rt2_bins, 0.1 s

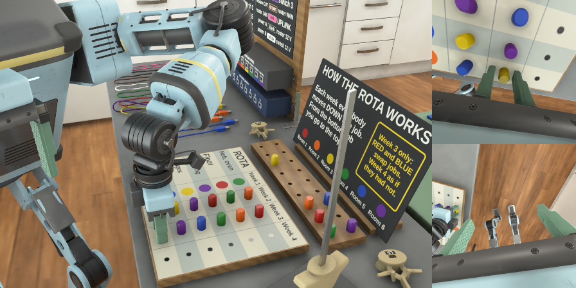R 492 -109 1043, 0 0 -100, 0 -100 0, 110. L 439 140 778, 0 0 -100, 87 -49 0, 30. Base. Camera 917 -196 1307, -60 62 -51, 72 69 -1

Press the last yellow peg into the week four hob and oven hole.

0 128 128 128 128 128 128 0 128 128 132 128 128 128 184 128 128 128
